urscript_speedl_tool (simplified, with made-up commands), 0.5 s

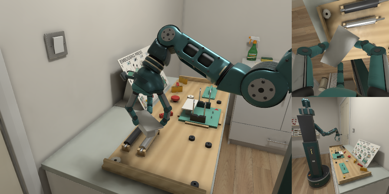R 6 328 561, 1 100 -1, 90 0 43, 76, tips 0 -42 154, 42 24 153, -42 24 153. Base. Camera 528, 0 42 91, 100 1 0

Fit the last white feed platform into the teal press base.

speedl(in_tool([0.001, 0.001, -0.001, 0.00, 0.00, 0.00]), a=5)
rq_move(150)
set_thumb([0.000, 0.000, 0.000])
set_index([0.000, 0.000, 0.000])
set_middle([0.000, 0.000, 0.000])
set_base([0.000, 0.000, -0.534])
